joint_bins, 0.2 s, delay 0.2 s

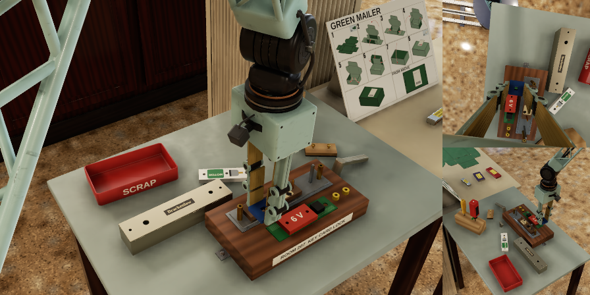R joints -27 35 115 1 29 25, 640 319 143, 1 2 -100, -3 100 2, 41. Torso joints 152. Base. Camera 241 -161 778, 42 66 -63, 84 -54 0

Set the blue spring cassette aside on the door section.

128 134 130 128 120 127 54 128 128 128 128
